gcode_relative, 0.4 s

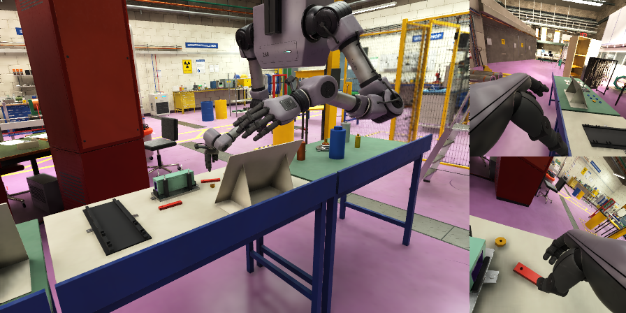R 193 -413 84, 2 -1 -100, -46 -89 0, 36, tips 15 21 124, 23 72 125, 5 72 126, -11 40 66, -27 38 60. L 459 262 427, 40 -63 -66, -92 -32 -24, 96, tips 15 12 123, 26 -105 124, 5 -106 125, -16 -106 122, -40 -102 103. Base. Camera 954 844 569, -58 -77 -28, -79 61 -4

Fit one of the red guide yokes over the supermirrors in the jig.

T1 G91 G1 X-2.2 Y-0.1 Z-1.2 A0.4 B0.7 C-0.2 S36.9
